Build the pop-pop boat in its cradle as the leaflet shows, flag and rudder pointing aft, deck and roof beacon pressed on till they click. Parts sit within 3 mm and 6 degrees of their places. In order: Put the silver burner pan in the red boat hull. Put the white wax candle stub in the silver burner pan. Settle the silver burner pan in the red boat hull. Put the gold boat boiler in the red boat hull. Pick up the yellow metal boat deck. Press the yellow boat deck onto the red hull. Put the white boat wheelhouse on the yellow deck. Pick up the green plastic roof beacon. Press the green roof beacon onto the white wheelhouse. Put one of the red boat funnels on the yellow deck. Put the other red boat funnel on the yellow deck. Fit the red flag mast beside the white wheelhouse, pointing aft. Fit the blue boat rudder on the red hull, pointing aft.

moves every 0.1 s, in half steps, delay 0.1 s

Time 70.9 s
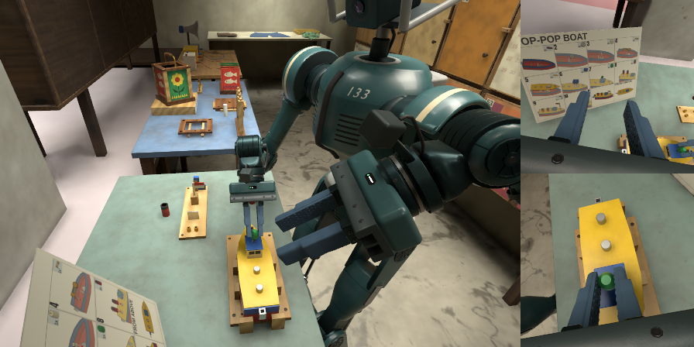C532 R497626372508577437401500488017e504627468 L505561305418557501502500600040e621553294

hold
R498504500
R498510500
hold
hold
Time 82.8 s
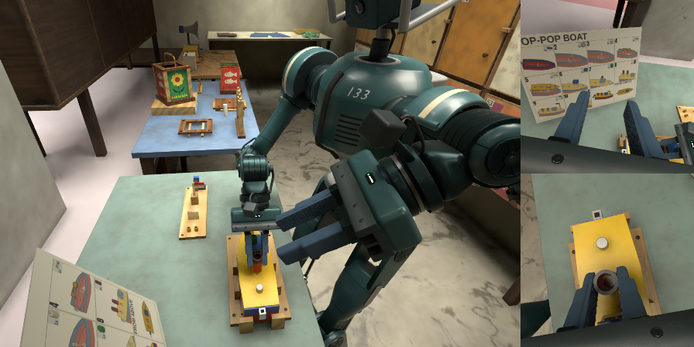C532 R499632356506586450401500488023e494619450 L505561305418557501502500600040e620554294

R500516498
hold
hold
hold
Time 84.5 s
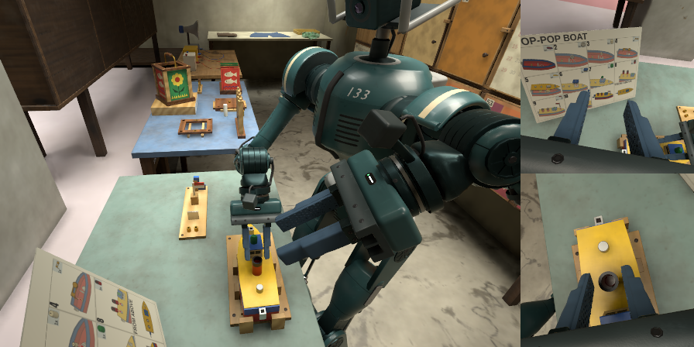C532 R499627356506586450401500488033e492617449 L505561305418557501502500600040e620554294

hold
R499468502500506500500 L484486528501506498506
R496434507498512500500e466468488 L467474557501512496500
R485414516496514501500e437444497 L457472578499514496500
R478410530496516499500e428432509 L454476591499516496500
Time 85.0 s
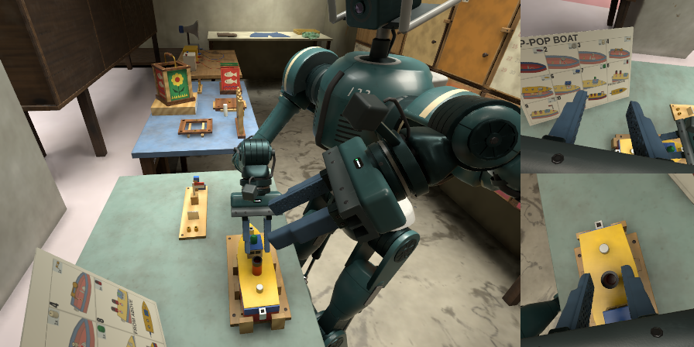C532 R499620357504586449400500493033e489614447 L502558311419558505506500600046e613554291

R470420548498516499500e435436528 L458484599499518496500
R462434563498516499500e446450548 L463490602500516498500
R454448575496516501500e455458570 L468496606500516498500
R452462584496516501500e463464587 L470498608499518496500
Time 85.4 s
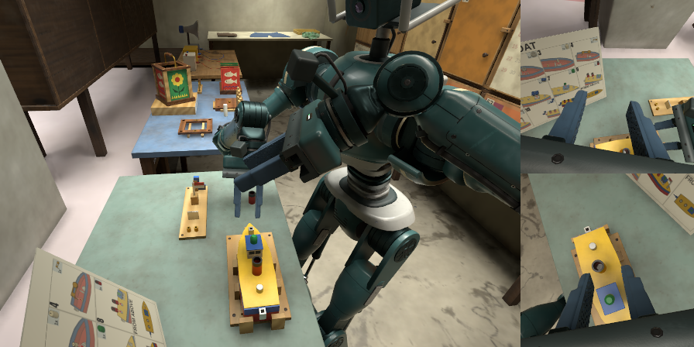C532 R493603367498585447400500505033e475601453 L493554332422561515519500598046e592552285

R451472586498516499500 L474500605499518496500
R449480588498516499500 L476502607499518496500
R449486588498516500500 L481504608501516496500
R450490590498516500500 L483504607499516496500
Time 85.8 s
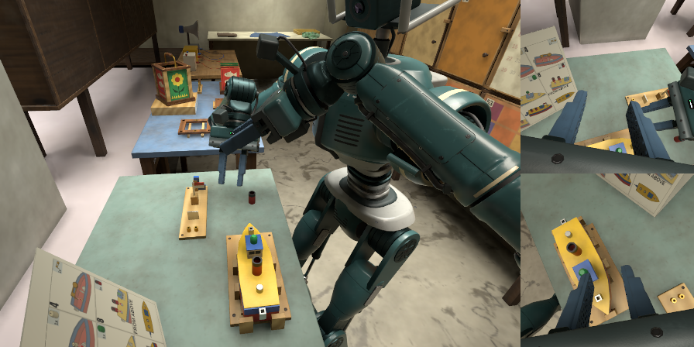C532 R482596386491583445401500517033e470596473 L487554356426563524532500595046e568549287

R448492591496516501500 L485506609500518498500
R448494591496516501500 L487510608500518498500e412478544
R450498590498516500500 L491512607499518496500e416476551
R448498591498518500500e552478603 L495516608499518496500e420480560
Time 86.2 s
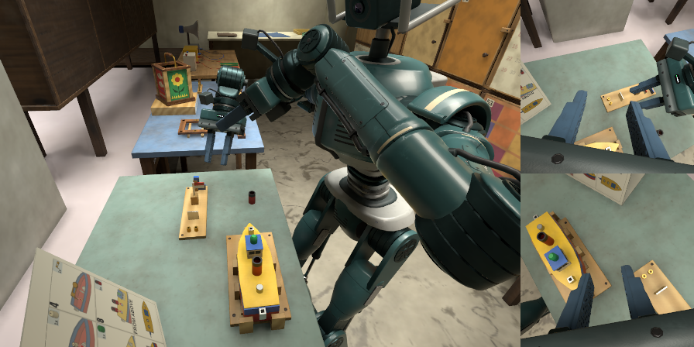C532 R471594406483582445404500529033e475593497 L483556380432565533543500590046e547544295

R448498591496518501500e559472601 L497520608497516497500
R450500590496516501500e566468595 L499522605498516499500
R448504593498516500500e570466586 L503528604500518498500
R451506588499516502500e569482564 L506536601499518496500
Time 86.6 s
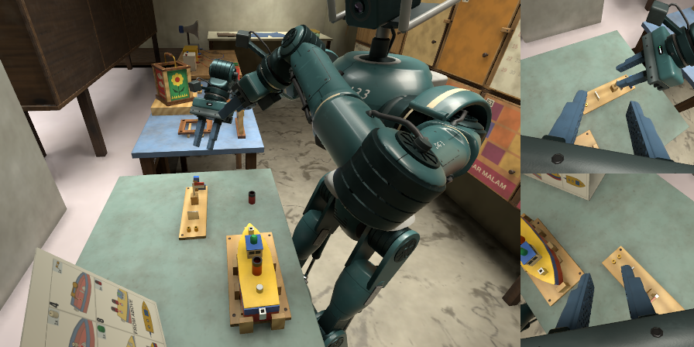C532 R460593426476580445409500541033e488587519 L483560403438568540555500584046e529540310

R459508576499514502500e559504539 L509542599499516496500
R467510559498512500500e544518520 L512550594497516497500
R481508533 L514562585498518499500
R493504512 L517570578498518499500
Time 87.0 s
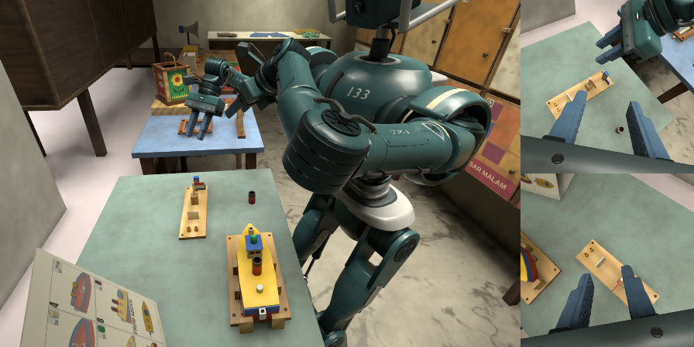C532 R451595443469579447414500550033e501586529 L485569425446570546565500576046e517541326

L518578568497518497500
L518586559497518497500
L518594547498516499500
L517598537498516499500
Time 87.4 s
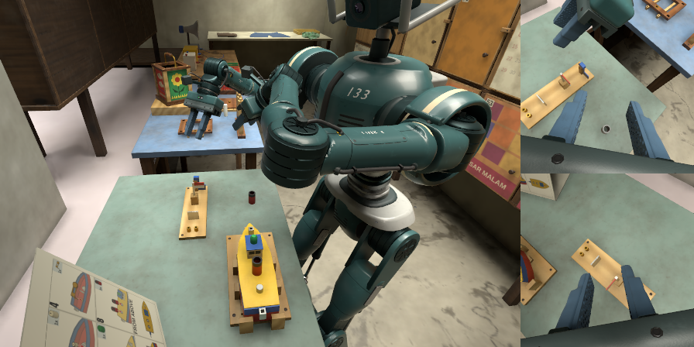C532 R450595444469579447414500551033e502587529 L489586441454572552575500566046e510550338

L515600527498518499500e496554515
L514604523497518497500e498554511
L512604516497516497500e501550512
L511606512498516499500e504552507
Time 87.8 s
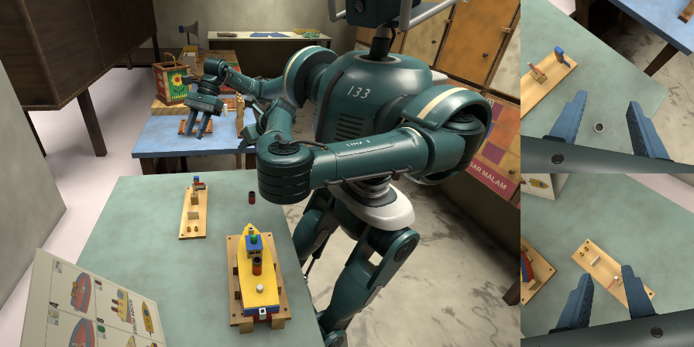C532 R450595444468579447414500551033e502587529 L492609448462574556583500556046e509562343

L508604506498518499500e507552504
L507602504498516499500e508550508
L505590503498514499500e507538511
L504570501498512499500
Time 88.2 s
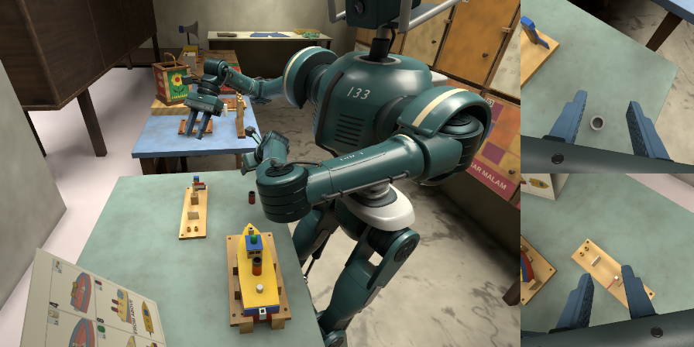C532 R450595444469579447414500551033e502587529 L494632450470575558589500545046e510574345

L502538500
L500512500
hold
hold
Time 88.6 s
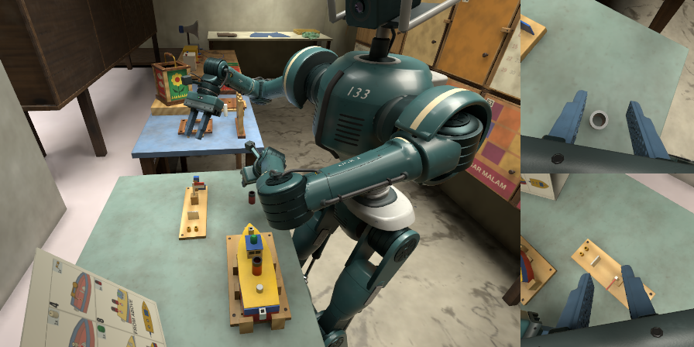C532 R450595444469579447414500551033e502587529 L495642450474576559591500540046e511578346

hold
hold
hold
L500498500
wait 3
L502520491498500500494
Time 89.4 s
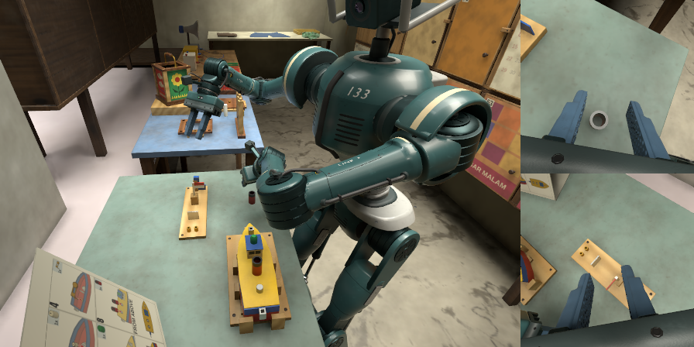C532 R450595444469579447414500551033e502587529 L495641450474576559591500541046e511578346

L506540480
L504544485
L500538492
R500500500 L499532496
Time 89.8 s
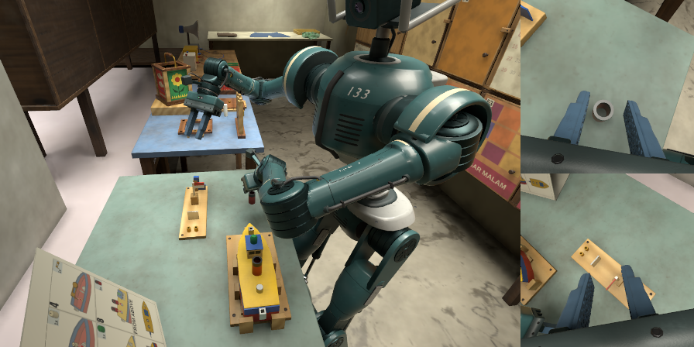C532 R450595444469579447414500551033e502587529 L495648448474577559591500541040e513582344

L501528498
L500518500e499504506
L500510500e497496505
Le499498502
